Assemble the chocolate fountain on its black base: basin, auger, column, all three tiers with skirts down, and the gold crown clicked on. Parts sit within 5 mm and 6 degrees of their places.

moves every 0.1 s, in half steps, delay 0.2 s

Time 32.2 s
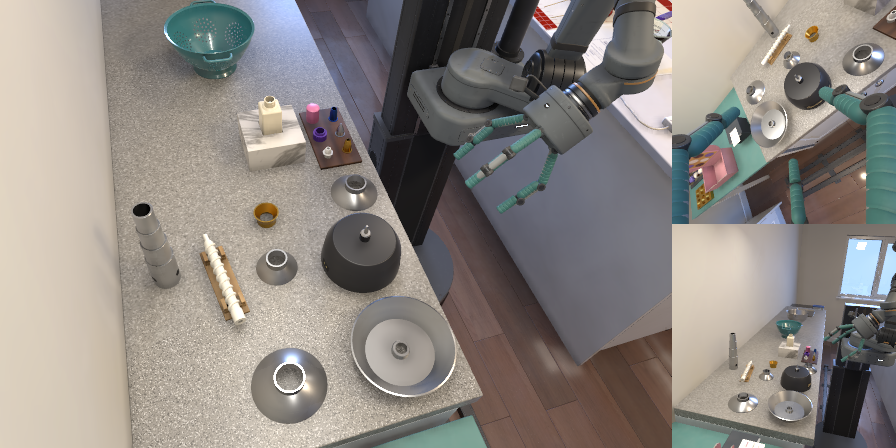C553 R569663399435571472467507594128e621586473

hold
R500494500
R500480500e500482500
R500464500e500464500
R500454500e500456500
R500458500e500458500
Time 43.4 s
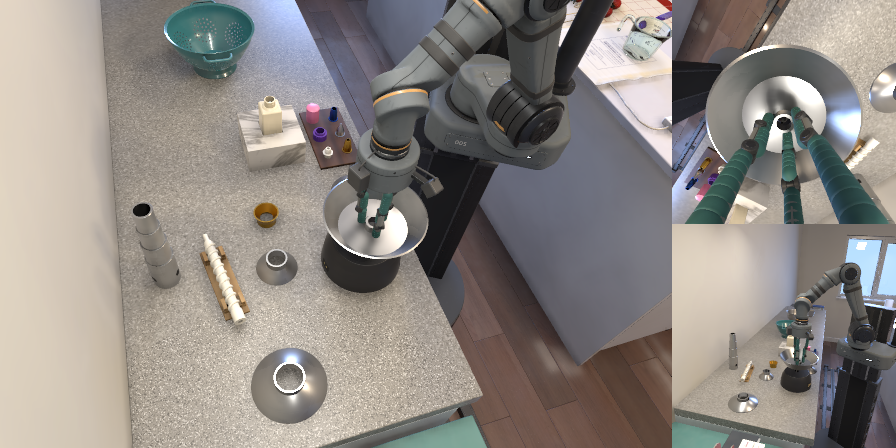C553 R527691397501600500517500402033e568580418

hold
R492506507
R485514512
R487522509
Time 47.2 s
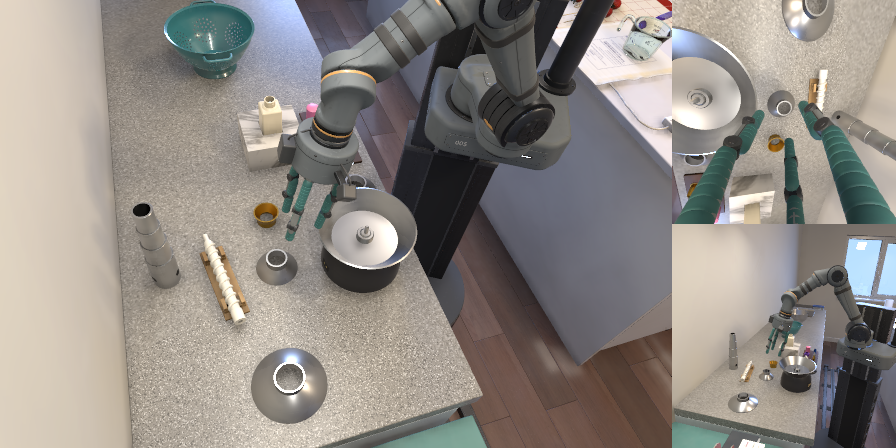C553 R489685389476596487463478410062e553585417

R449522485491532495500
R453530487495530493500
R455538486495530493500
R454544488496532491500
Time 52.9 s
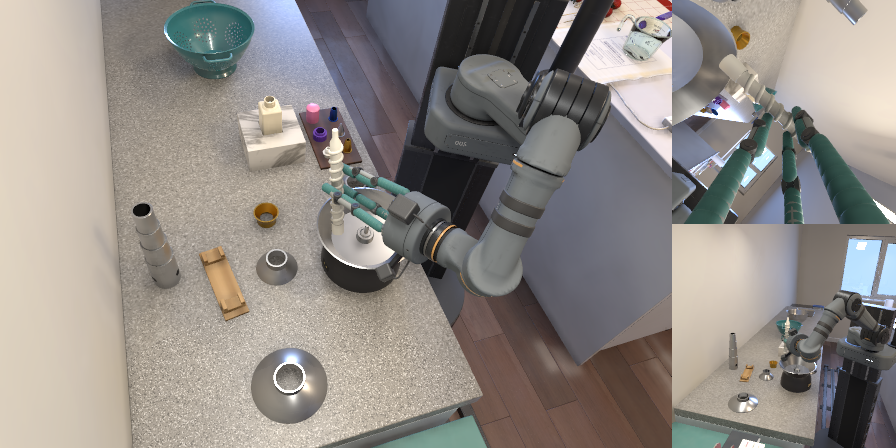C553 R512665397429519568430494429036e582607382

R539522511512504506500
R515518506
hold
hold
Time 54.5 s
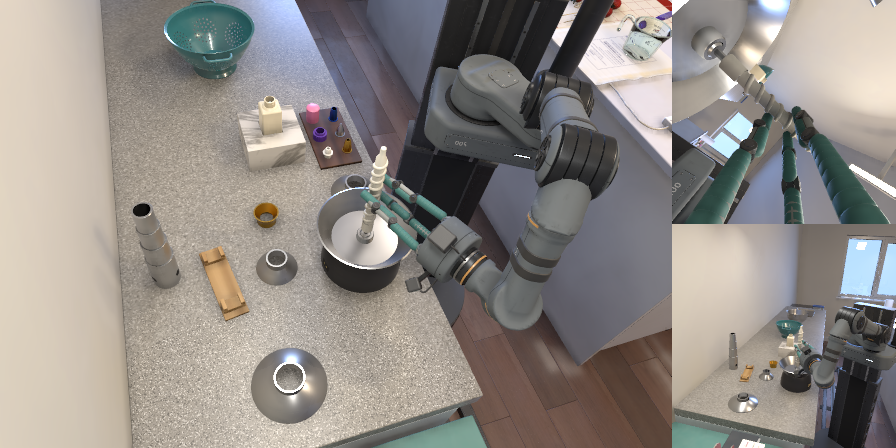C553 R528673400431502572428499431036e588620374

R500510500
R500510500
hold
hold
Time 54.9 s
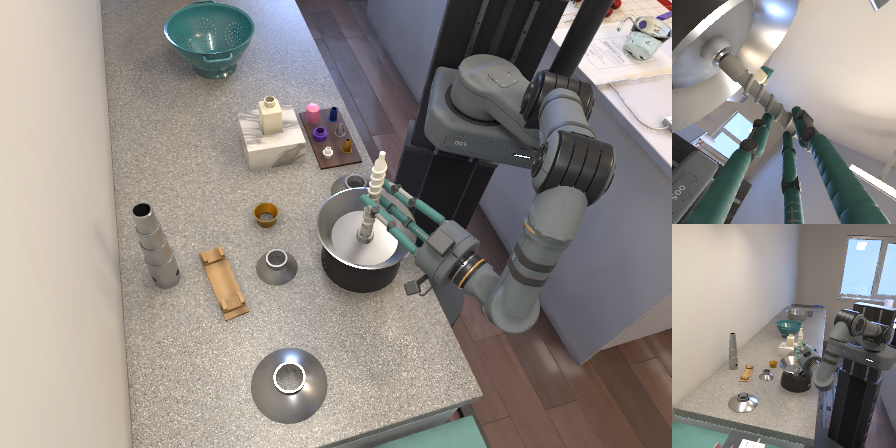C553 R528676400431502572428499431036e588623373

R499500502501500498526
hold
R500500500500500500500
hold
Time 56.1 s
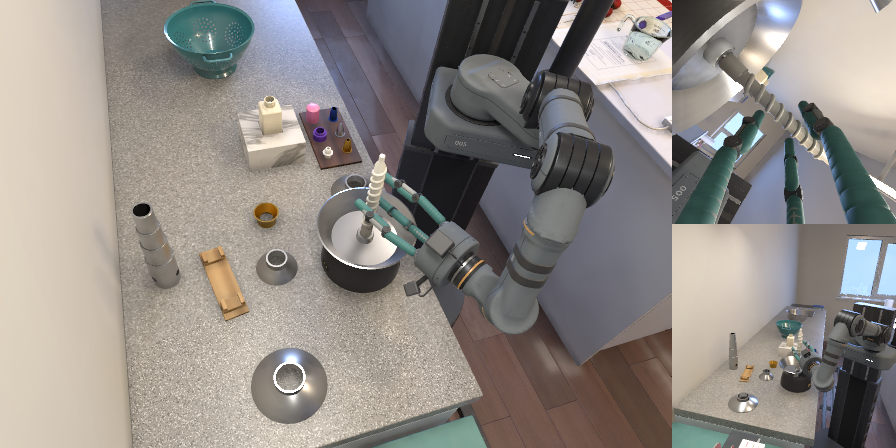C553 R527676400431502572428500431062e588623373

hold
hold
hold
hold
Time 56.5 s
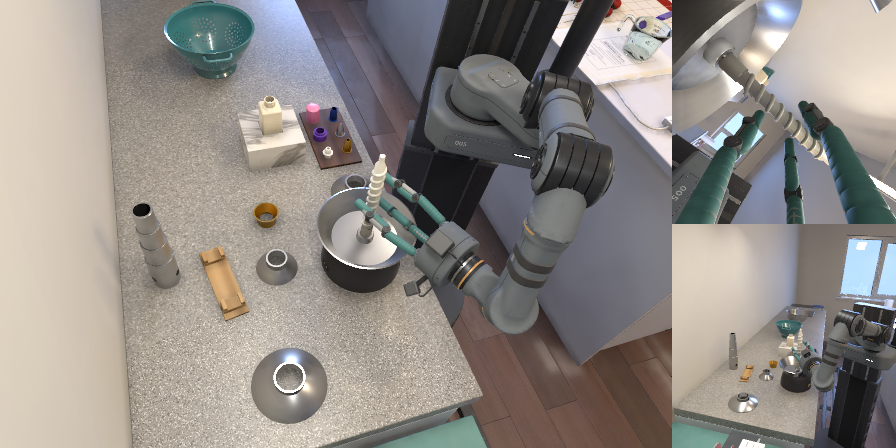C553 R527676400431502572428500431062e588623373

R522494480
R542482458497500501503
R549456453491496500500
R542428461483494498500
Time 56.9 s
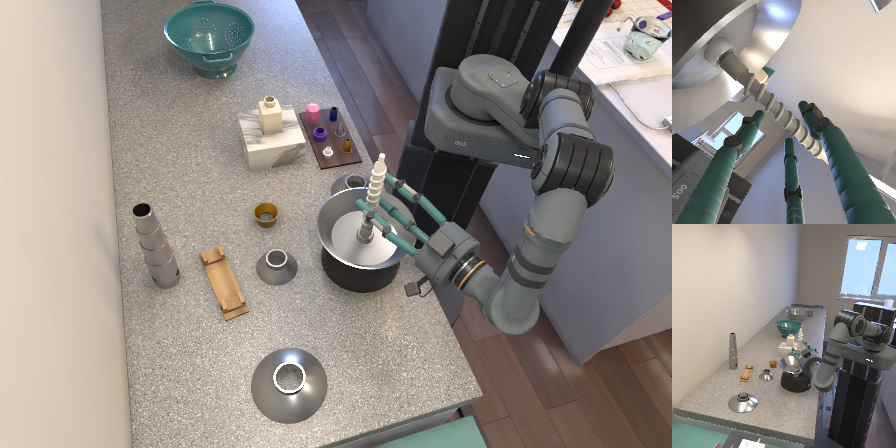C553 R529676399431502572428500431062e589623372

R530406477475492496500
R512396490472492497500
R493402496470492498500
R475416496466492496500
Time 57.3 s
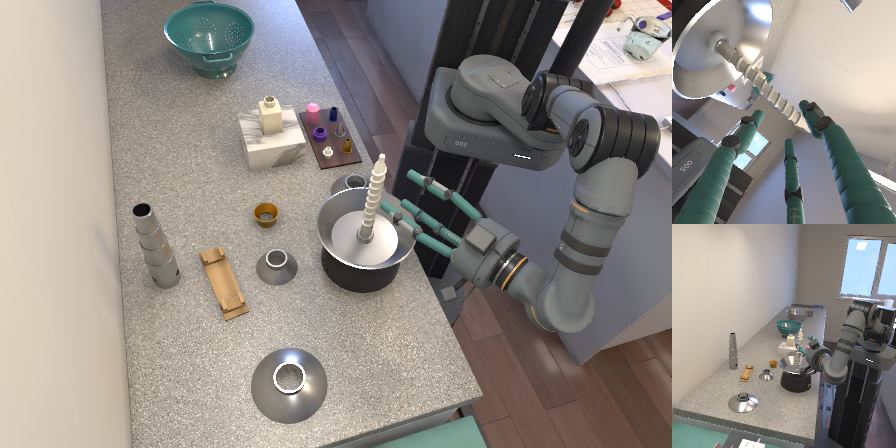C553 R538662390428511568431492428065e599609378

R449446494466492496500
R427474494466492496500
R407500493465494493500
R398514493464494491500
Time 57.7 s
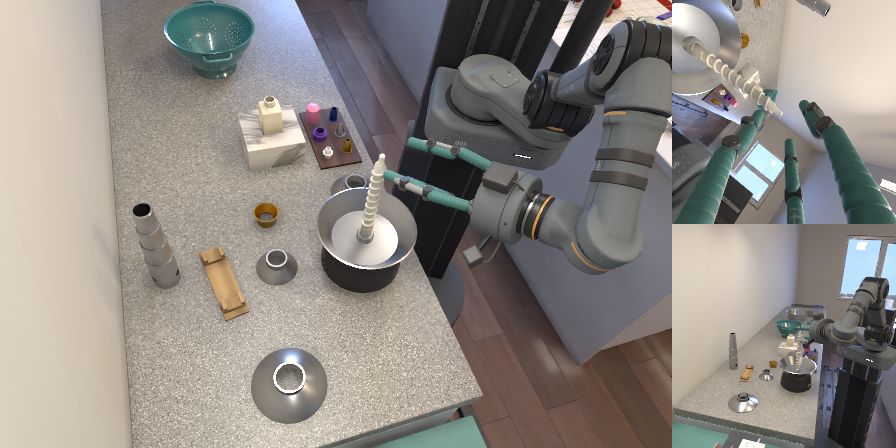C553 R531644389424532557435474428065e598589397

R394518493464496491500
R396518492462496492500
R399520491463496490500
R399520491463498490500
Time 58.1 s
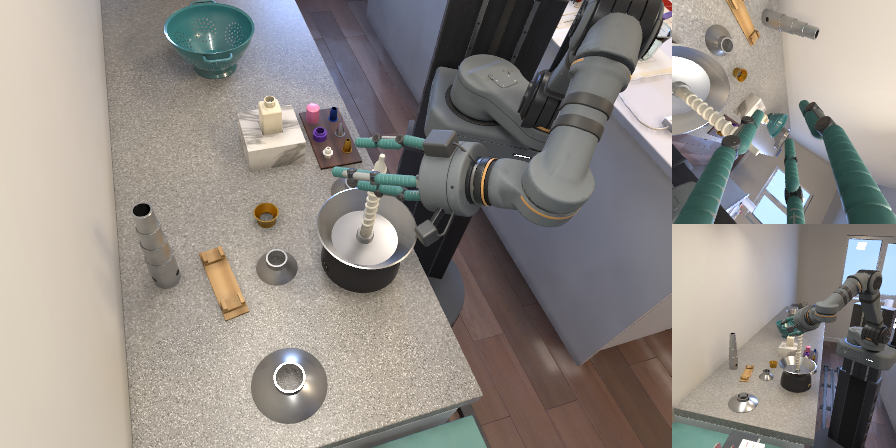C553 R512646388425548546435462434065e591586402

R397520490463498488500
R397520490463498485500
R395522491463500485500
R392522492463500485500e420512511
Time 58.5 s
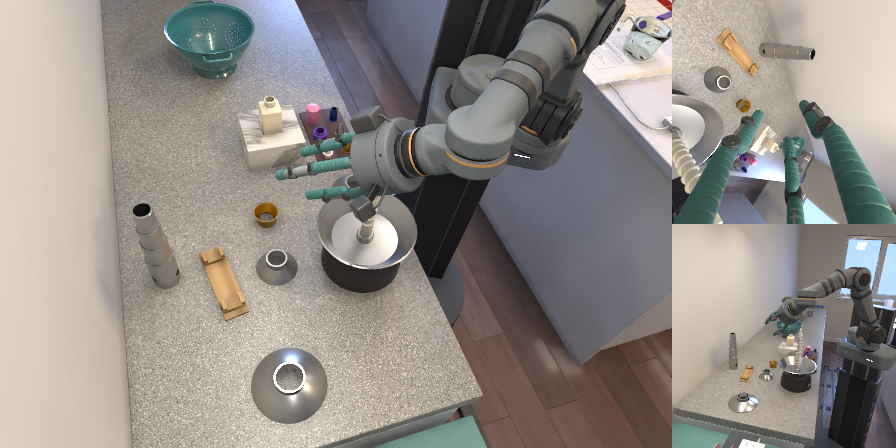C553 R491649386429564530433451445065e579584407

R390520491465500484500
R391518489465500484500
R389520488468502484500
R388522490470502485500
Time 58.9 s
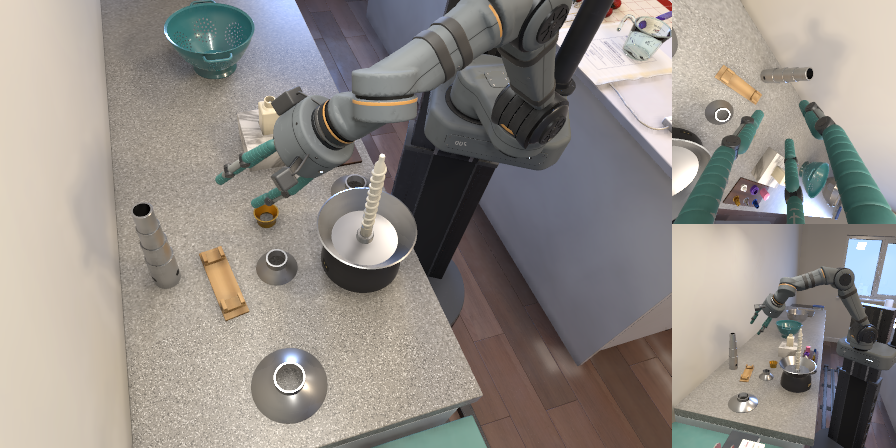C553 R468653384437577512426446460065e562586409

R390522491472500484500
R396518492476500485500
R413516494480500490500
R437514492486500493500
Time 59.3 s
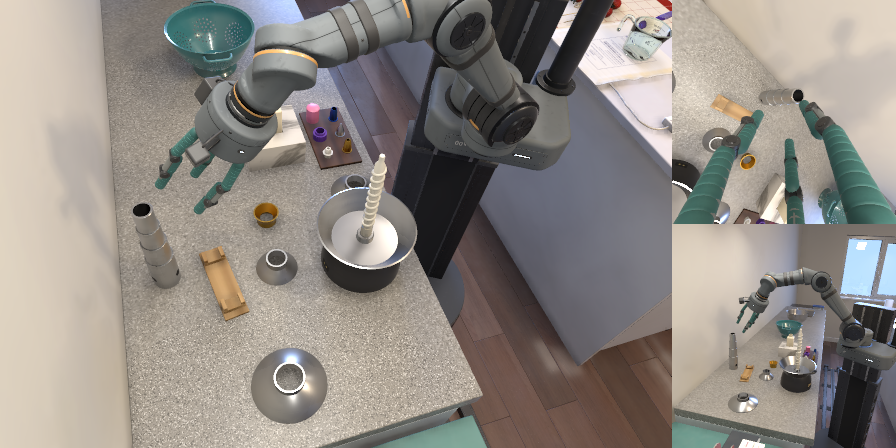C553 R442657382448585495418449474065e531594411

R469508495
R491504495496500500500
R502500496
hold
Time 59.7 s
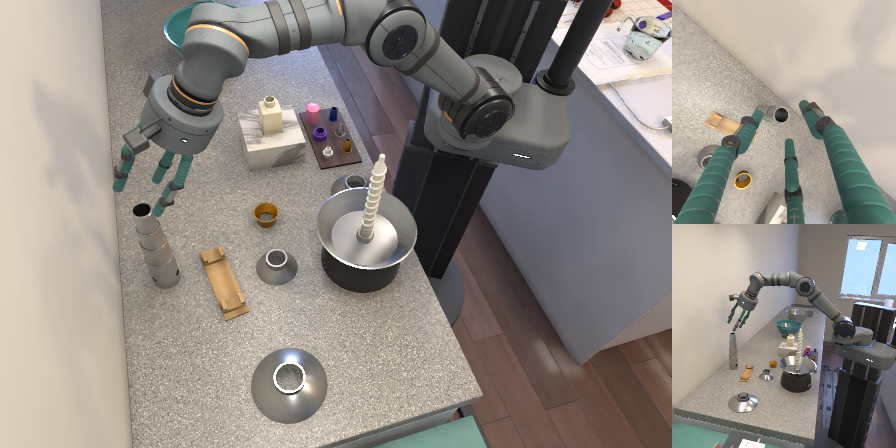C553 R430659382452587489416451478065e520599413

R497504501
R490526502501500503500
R481548502
R474558498499500502500
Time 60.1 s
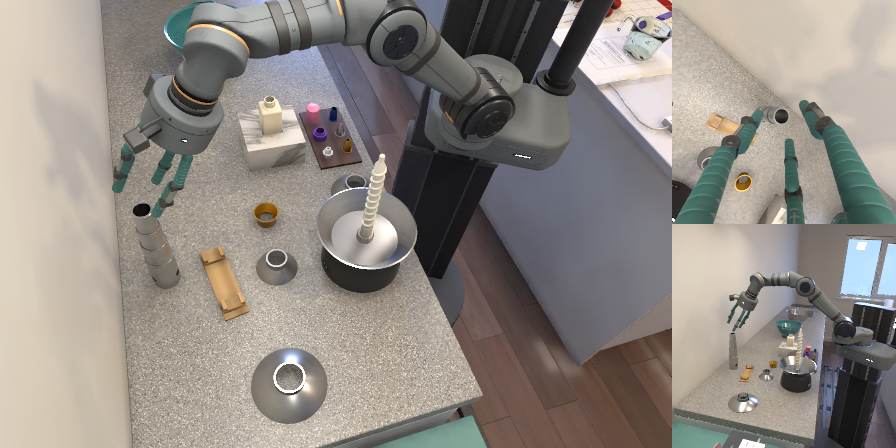C553 R430660382451586488416450479065e520599413

R471556496499500502500
R475546496
R484532496
R492516498
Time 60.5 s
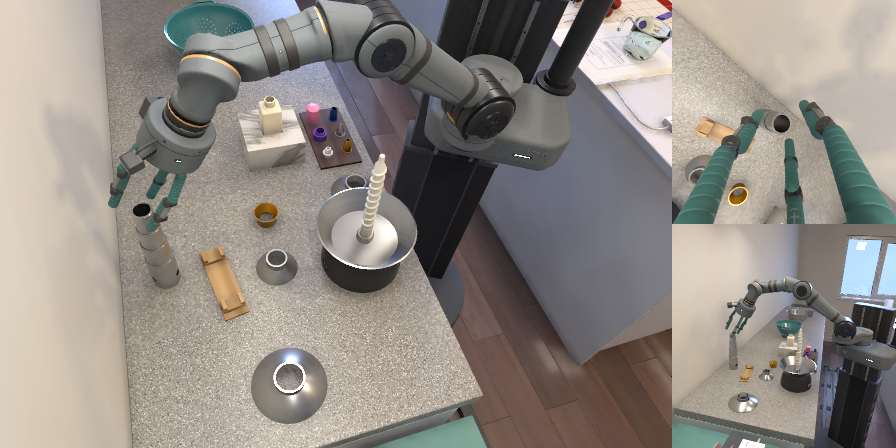C553 R425671381450586488417449479065e517604412

hold
hold
R500500500500500500475
hold
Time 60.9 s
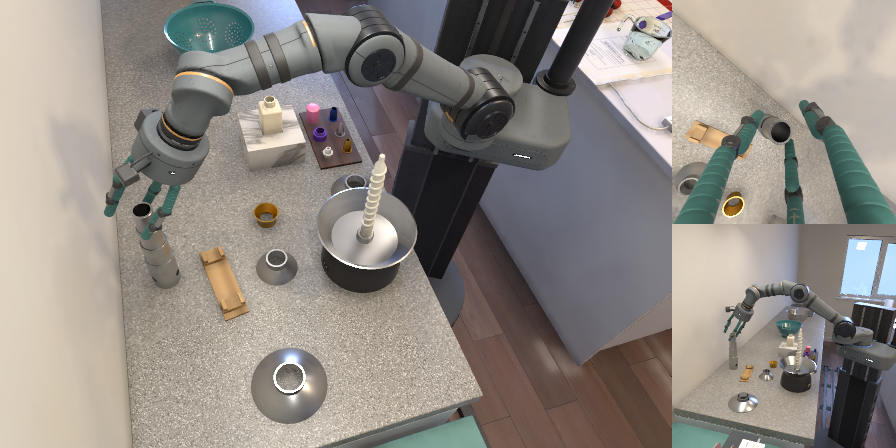C553 R423675381450586488417449479065e515607411

hold
hold
hold
hold
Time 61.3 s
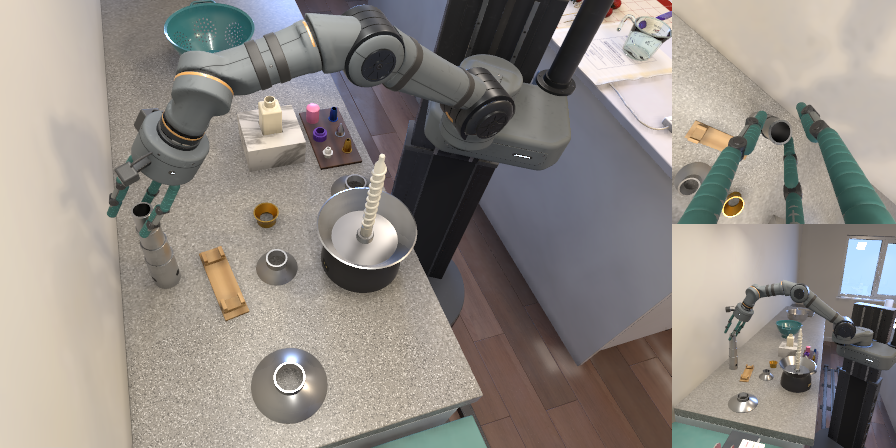C553 R423675381450586488417449479046e515607411

hold
hold
R509470500500500500507
R521440502
R546420508500498500500
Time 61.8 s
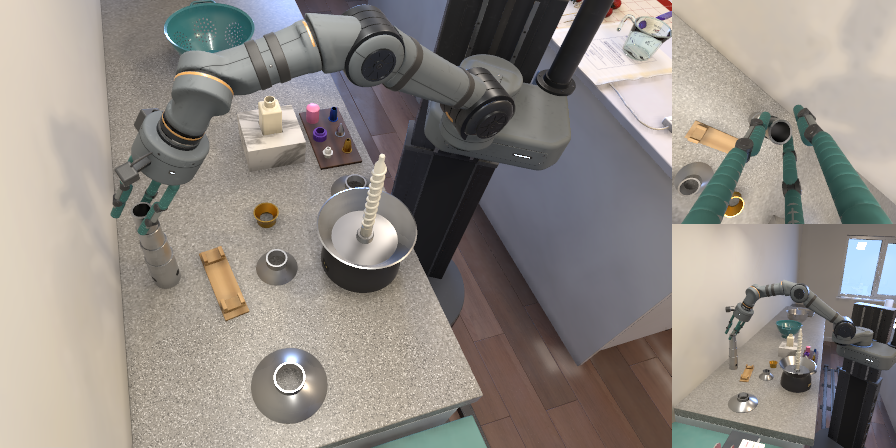C553 R423675381450586488417449479043e515607411

R565418513
R573416515
R574420513501498498500
R574422513
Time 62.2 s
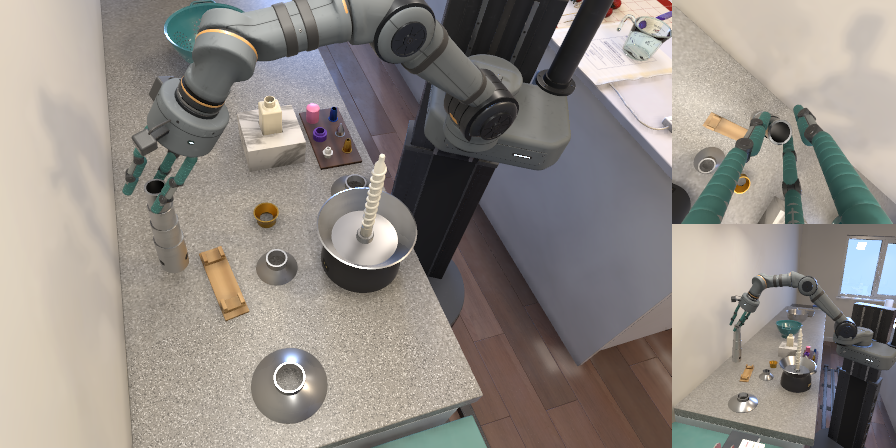C553 R436656383450585487418448478043e528594414

R574420513501498498500
R576418514501498498500
R576418514501498498500
R576420514
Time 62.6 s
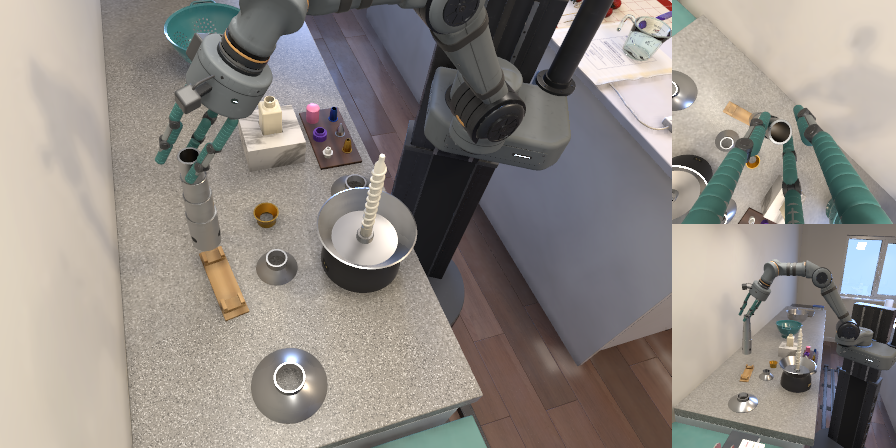C553 R449641385450585486418448477043e539587417

R574420513501498498500
R574420513501496498500
R574420513
R574420513499498497500
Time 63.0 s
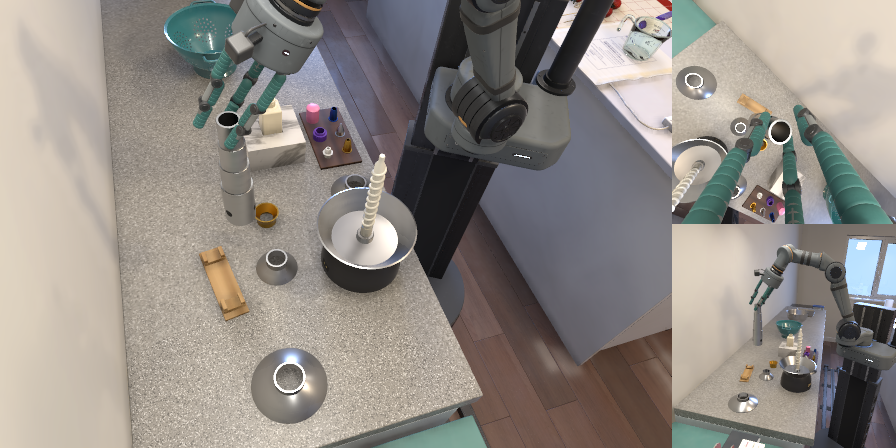C553 R465624388450585486418448475043e552580421

R574420513499498497500
R574418513500498500500
R574422513500498500500
R579426513501496498500
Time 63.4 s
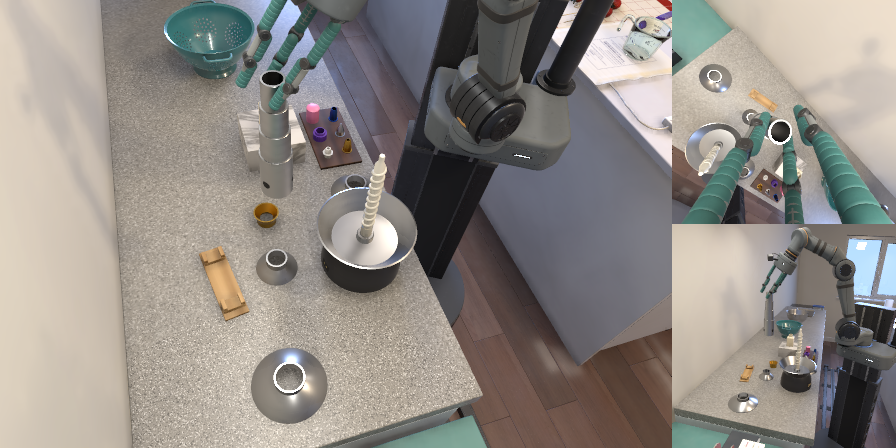C553 R483605391450585484419448474043e562576425

R585434514
R593452516499498497500
R600470515499498497500
R604486517
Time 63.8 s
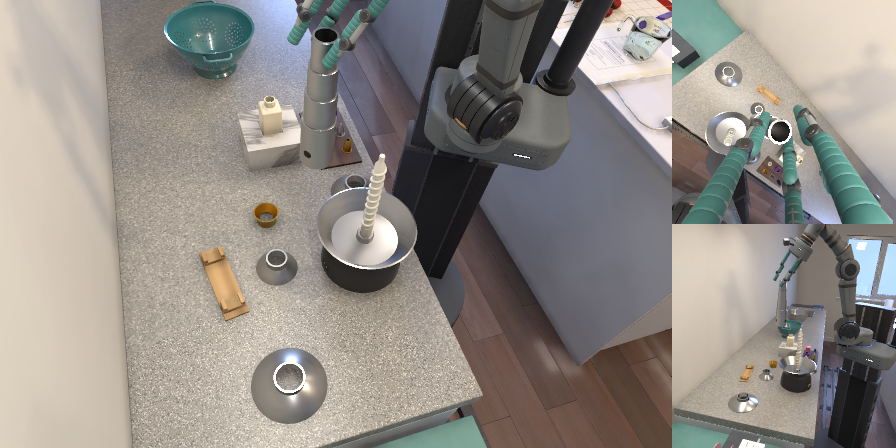C553 R501592394451585483419448472043e567575427

R596500518
R571512514501500498500
R543516508
R518512505
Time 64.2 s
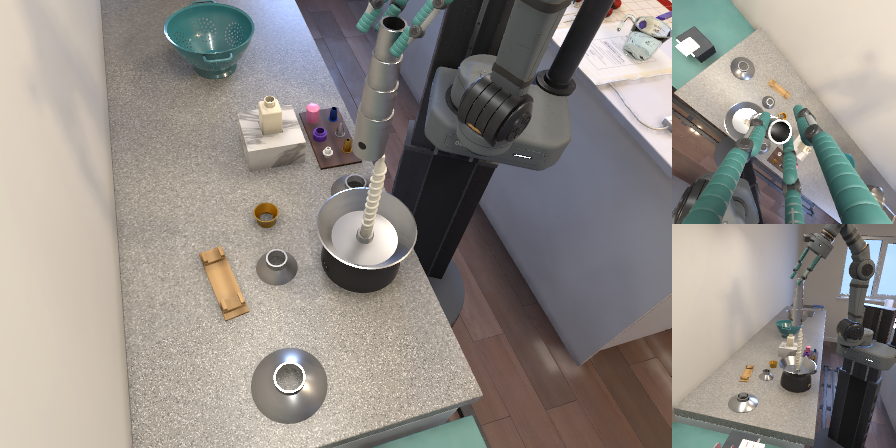C553 R520590397451585483420448471043e579575432

hold
hold
R500500500
hold
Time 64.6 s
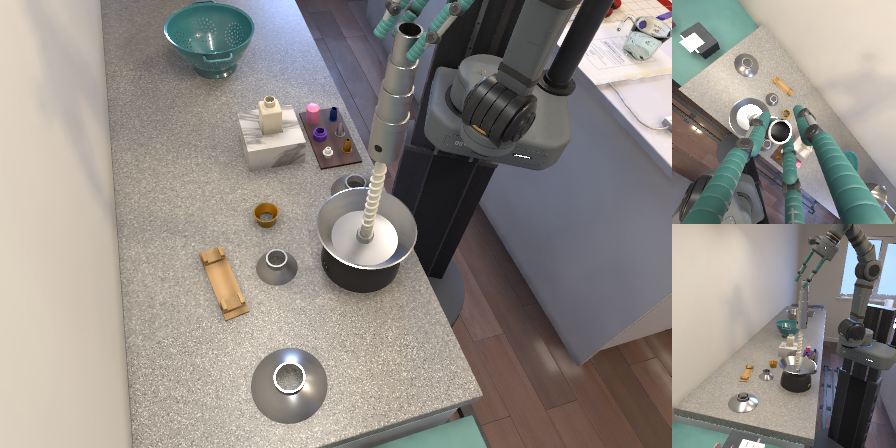C553 R523592398452586483419449471043e585575435

hold
R499516506
R499534511e536504527
R500544509497498501500e557504516
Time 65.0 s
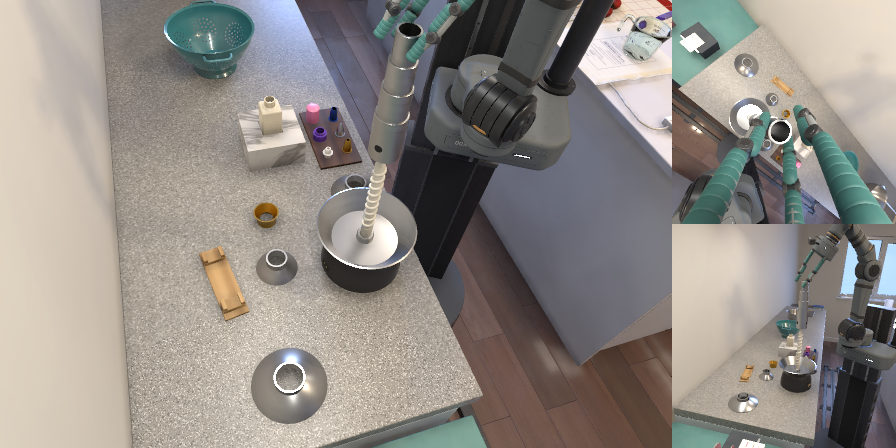C553 R523593398451586483419449471043e585575435

R502546505e570502495
R504556502497502501500e573502488
R503566499497502501500e568500494
R502580501e562500502
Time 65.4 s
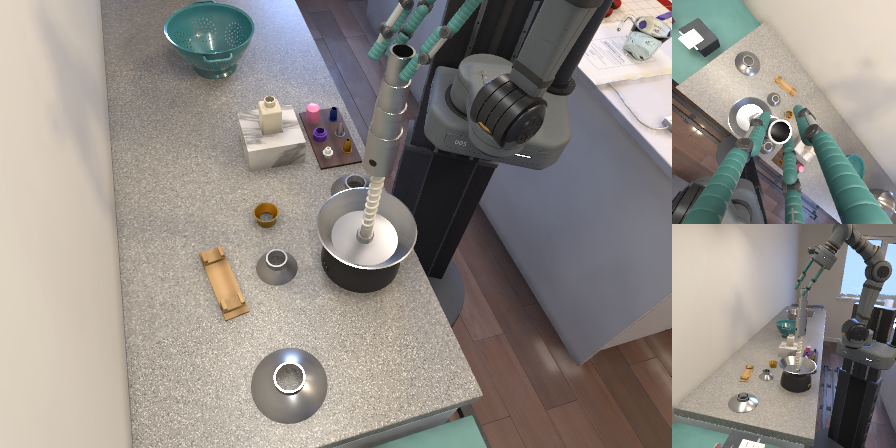C553 R523604399452586481419448472043e599576437

R500588504e551498506
R501592503e538498508
R502592501e529498508
R502592501e518496509
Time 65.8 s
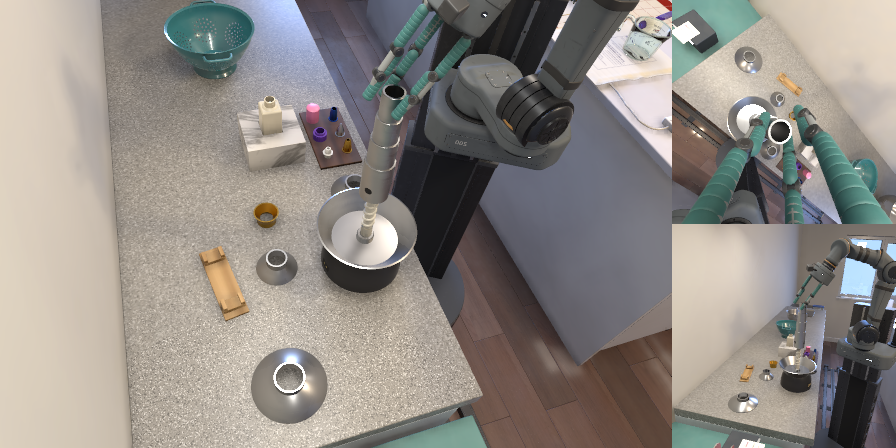C553 R523623399452585480419448472043e610576438

R503590504e509494509
R503576504e500496509
R502558501
R502532501
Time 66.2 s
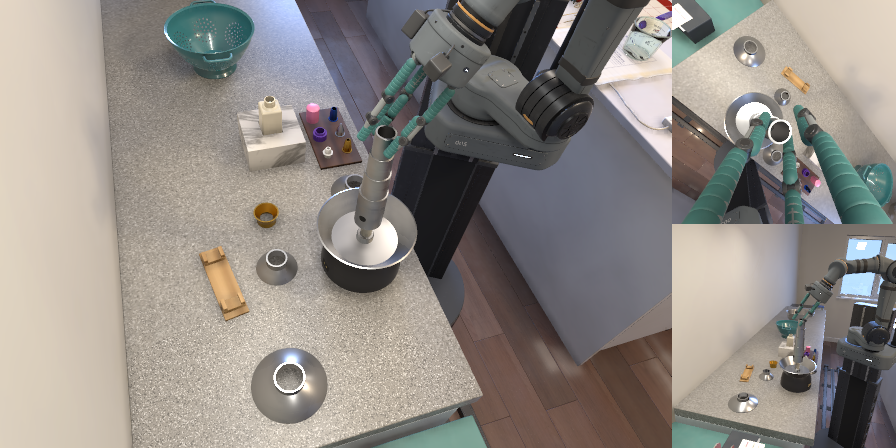C553 R523642399452585480419448473043e611575440

R500510500
R500500500
hold
hold
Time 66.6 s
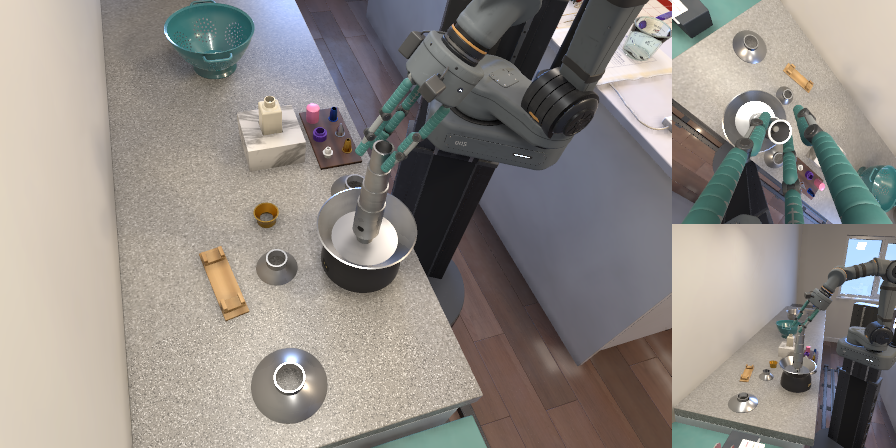C553 R523646399451585480419448472043e611575440

R499506497
R501514494
R501518494
R501520498
R502520501
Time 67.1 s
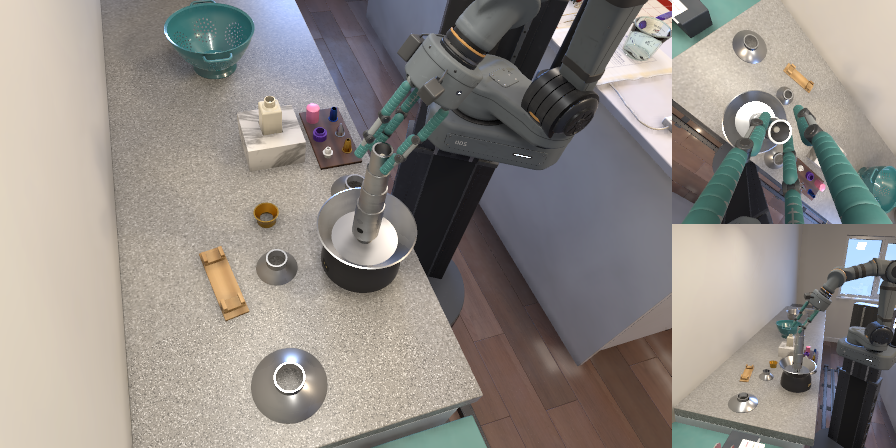C553 R523648398451585480419448472043e610575439

R501520503
R499512502
hold
hold
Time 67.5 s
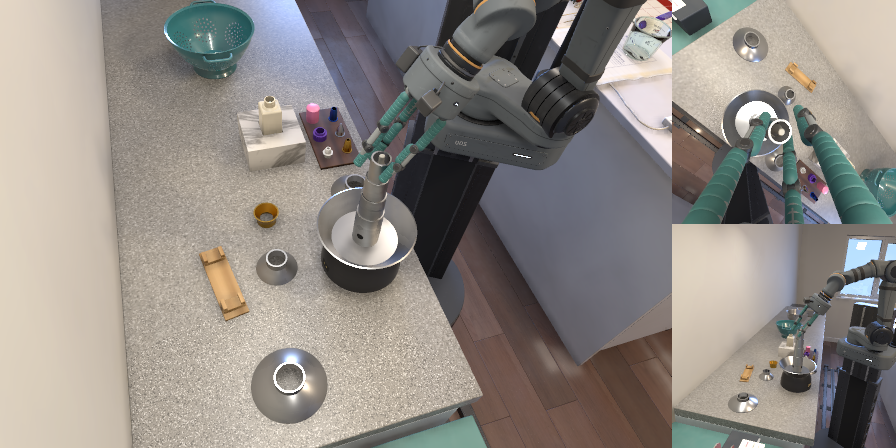C553 R523653398451585480419448472043e609575439

R502498501500500500522
hold
hold
hold
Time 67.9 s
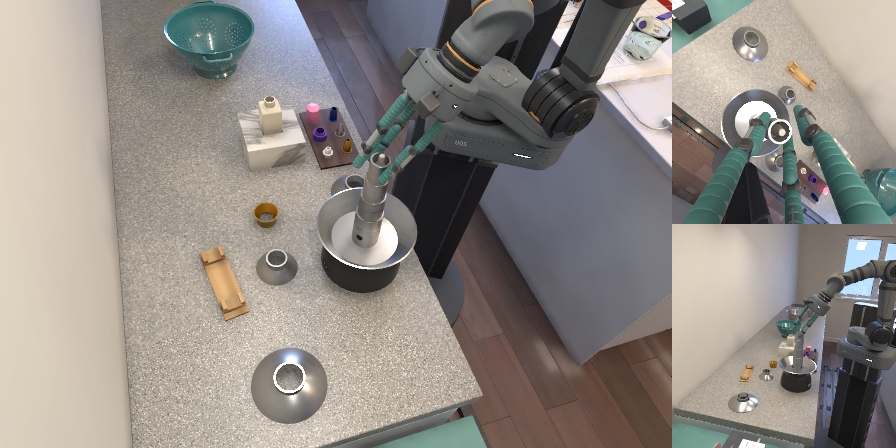C553 R523652398451585480419448472047e609575439

hold
hold
hold
hold
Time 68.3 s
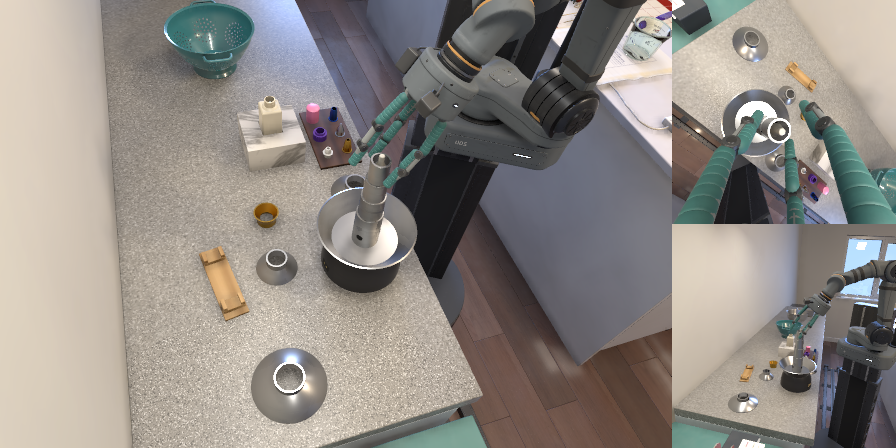C553 R523652398451585480419448472065e609575439

R498468499
R498438495500500500524
R491432478500498500500
R480444456501496498500
R465470428505494496500
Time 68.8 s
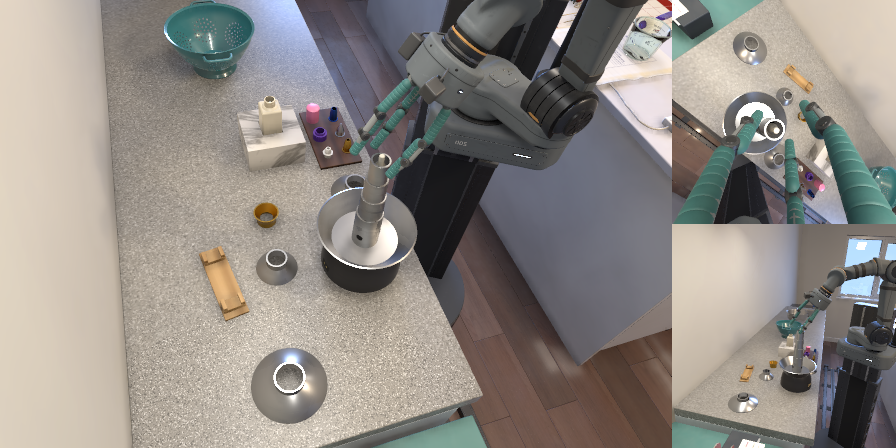C553 R523644398451585480420447472068e611575439

R455498407505492494500
R456532406504490493500
R462556416503488495500
R467572425503486495500
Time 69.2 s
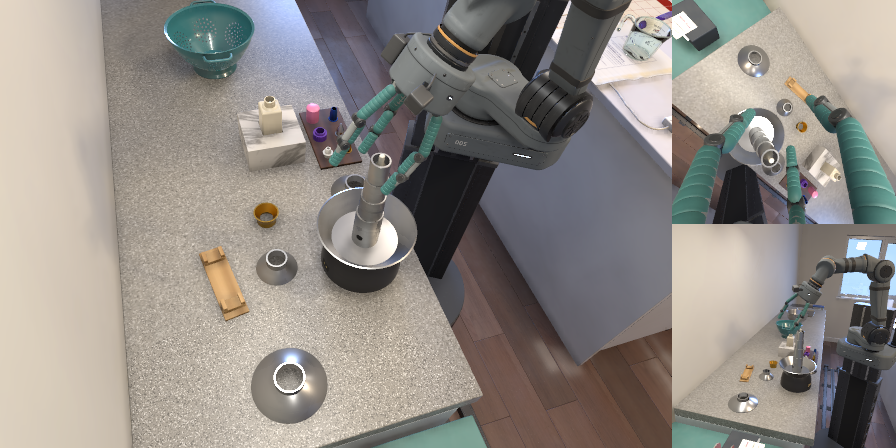C553 R515639382456588481419452467089e599575431

R471580429504486493500
R470586431504486493500
R470588431504486493500
R469586433504486493500
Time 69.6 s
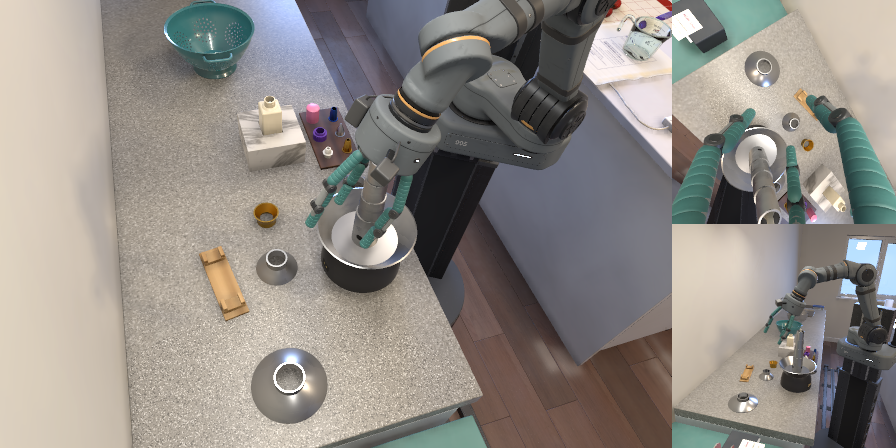C553 R508655366463591481420458457089e583580418

R469586433504486493500
R470588431504486493500
R470588431504486493500
R470586431504486493500e439570440
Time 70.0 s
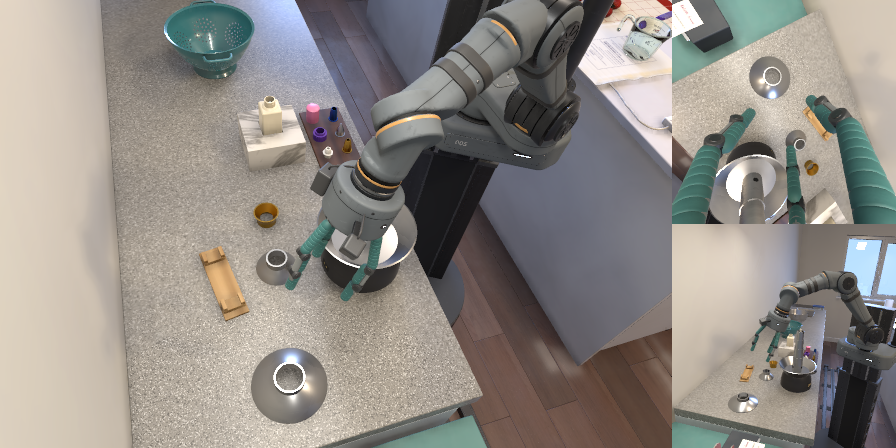C553 R501676350471594482423466447089e565592401

R471586434503488495500
R471586434501490494500
R470582435501490494500
R473568448500492496500
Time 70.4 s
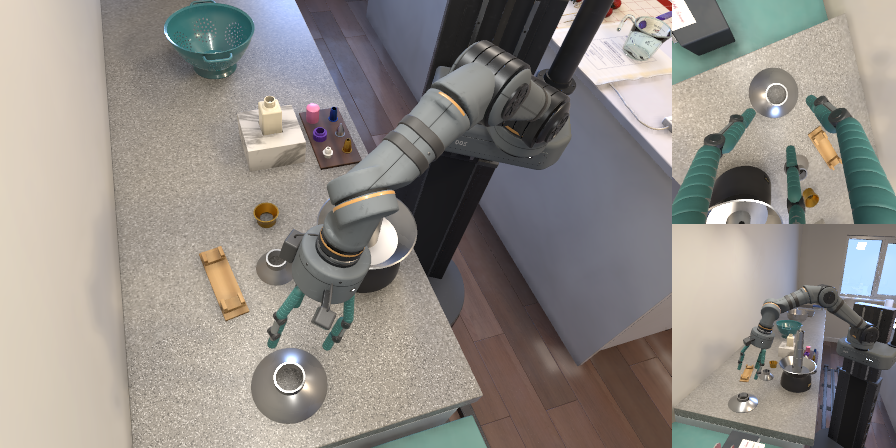C553 R495694335477596484426472439089e551608387

R482550461
R492526480497498501500
R499508493
hold
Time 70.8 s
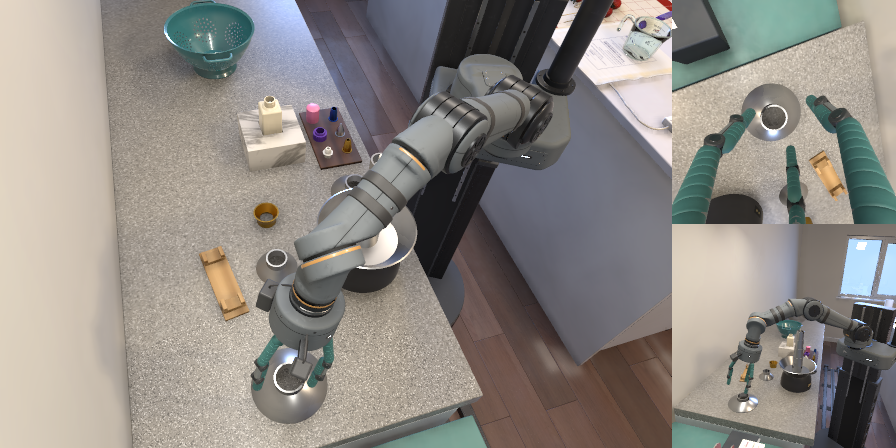C553 R491705327480597484428475436089e544619381

hold
hold
hold
R502520501
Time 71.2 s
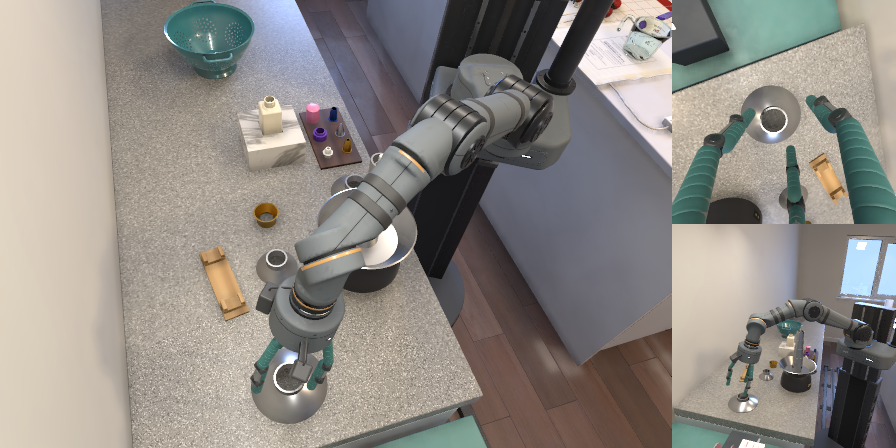C553 R490705327480597484428474436089e544619381

R499542502
R497554501
R495552497
R495542497
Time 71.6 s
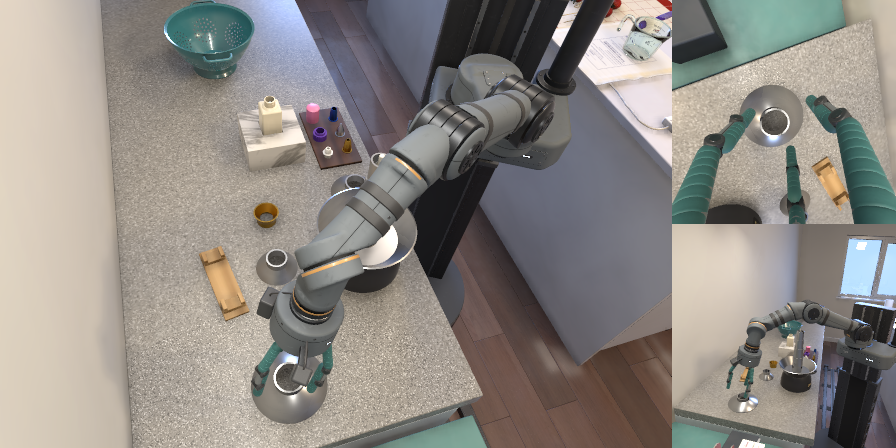C553 R490710327480597484428474436089e543621380

R495530497
hold
R498504499
R500500500
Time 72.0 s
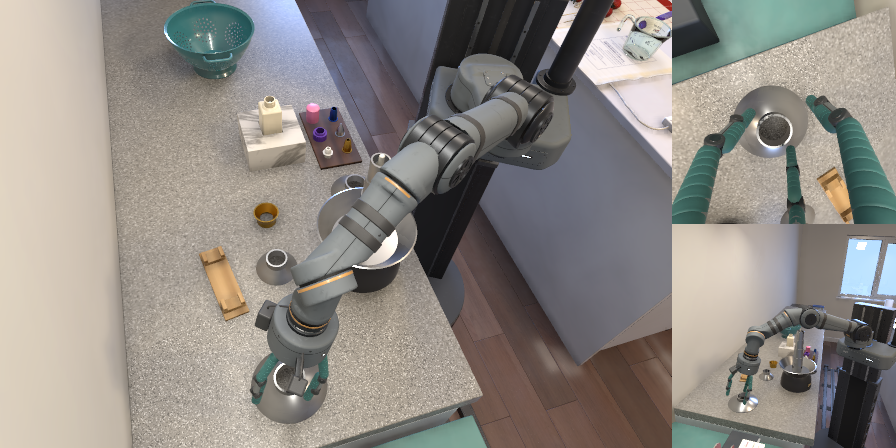C553 R489719326480597484428474436089e541627379

R500500500501498498473
hold
R500502500500500500500
hold
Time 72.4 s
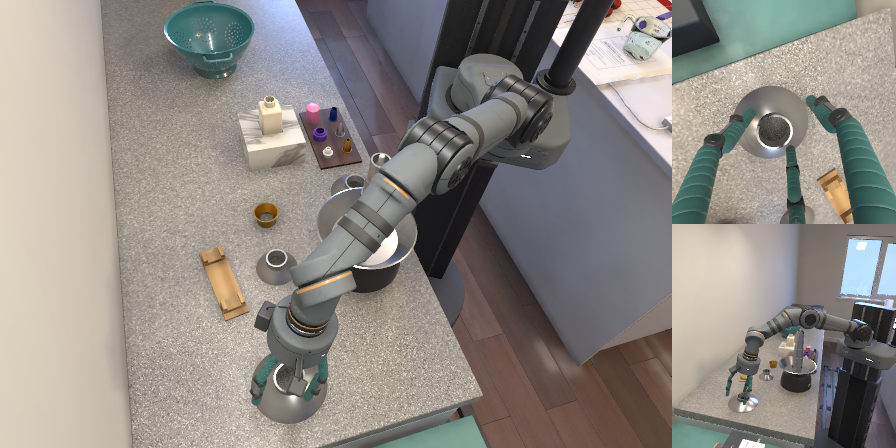C553 R489719326481597484428475435089e541627379

R500500500
hold
hold
hold
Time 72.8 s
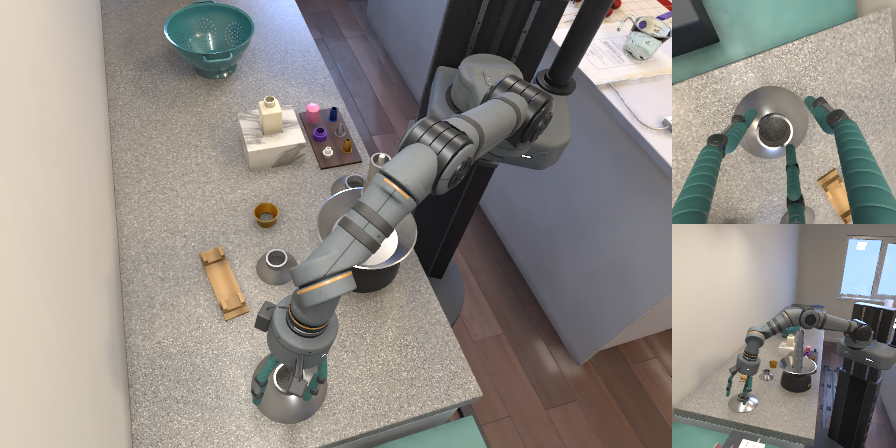C553 R489719326480597484428474436078e541627379

hold
hold
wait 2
R504470506500500500507
R506440514
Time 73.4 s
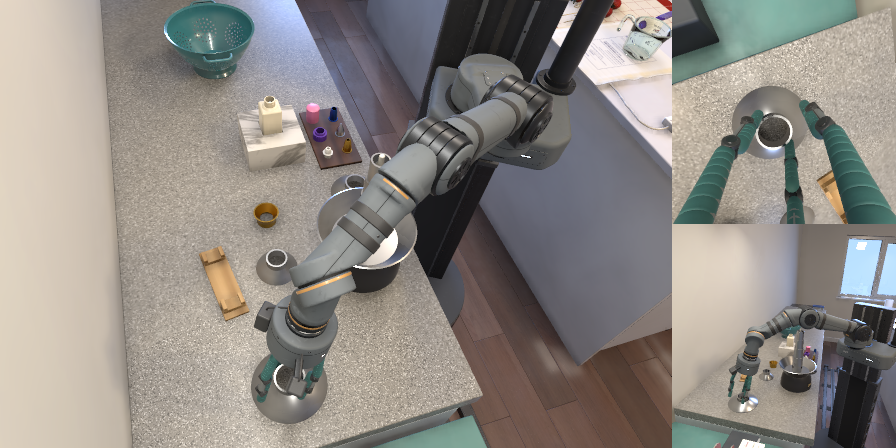C553 R489719326480597484428475436065e541627379

R516418531
R522410545501502498500
R525408551501504498500
R527410552
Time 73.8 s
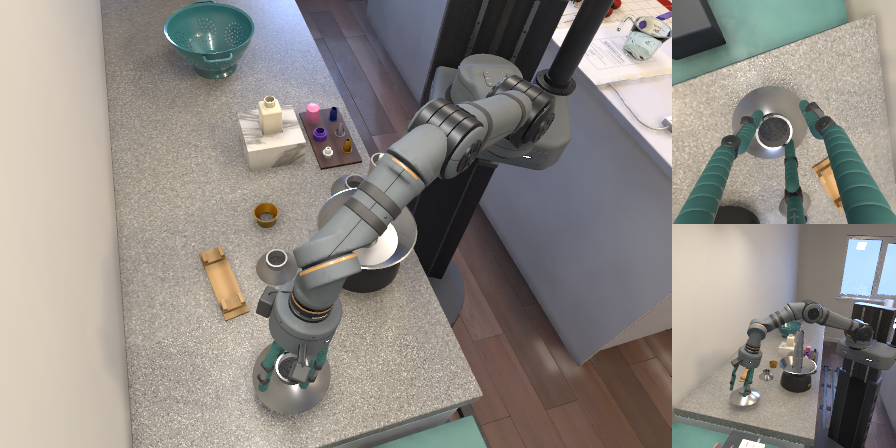C553 R491708329480597483428474436065e544619382

R527410552503504499500
R525410553
R525410553501504498500
R526410554
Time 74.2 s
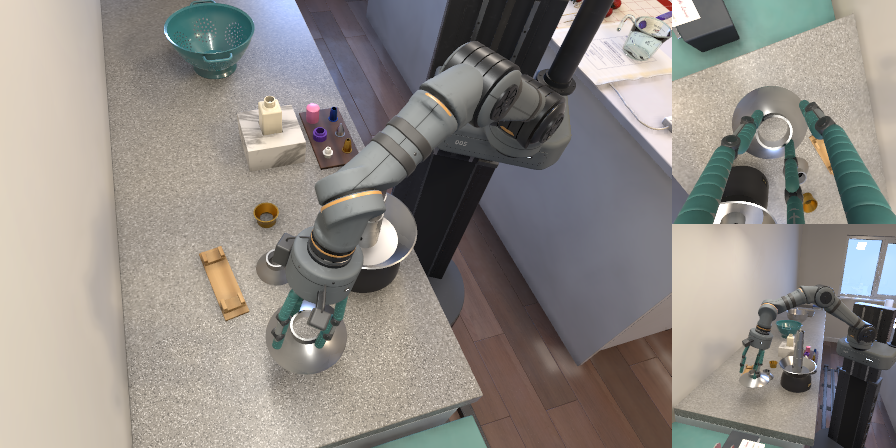C553 R497686341480596483426474438065e554599394

R527410552501504498500
R527410552
R525410553503504499500
R525410553
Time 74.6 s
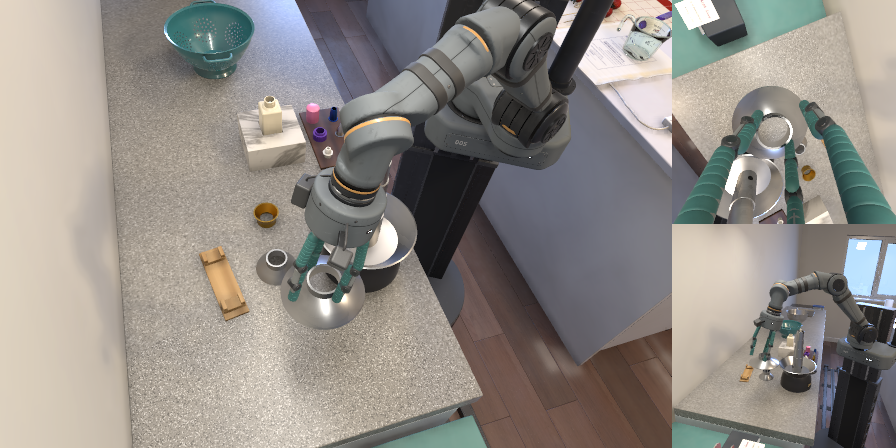C553 R502670351480596483425474439065e561590402

R525410553501504498500
R525410553501504498500
R525410553501504498500
R526412554
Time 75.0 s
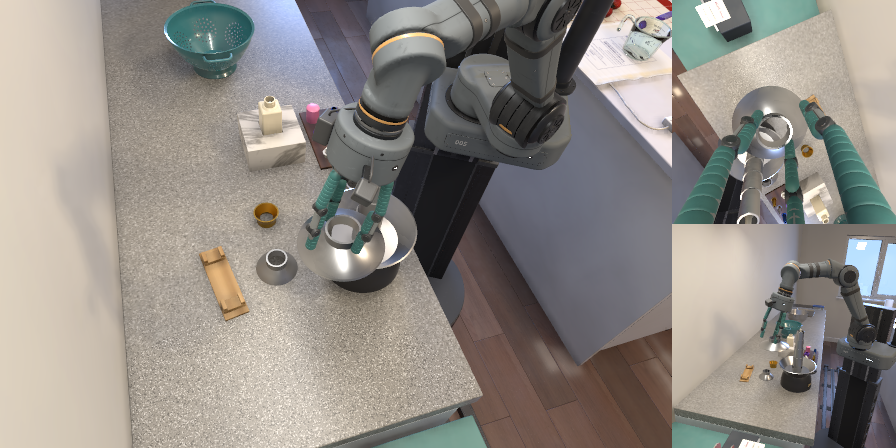C553 R507650363479596484424474441065e569582411

R531428563501504498500
R534450574
R540482584503504499500
R540510584
